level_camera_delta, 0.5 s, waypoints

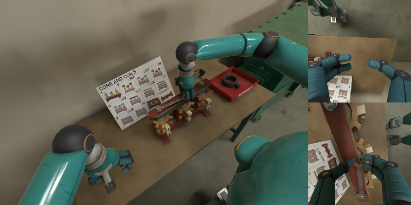R 65 511 432, 0 100 3, 35 3 -94, 22, tips 0 -24 146, 12 17 145, -12 15 145. L -198 472 106, 0 100 -2, -86 -1 -51, 34, tips 0 26 129, 12 -25 131, -12 -25 130. Base. Camera 755, -12 77 63, 99 16 0

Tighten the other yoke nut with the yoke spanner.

R500499411498568501485t500533484i500475488m500475487 L500500499t500500500i500499500m500500500 B500500500
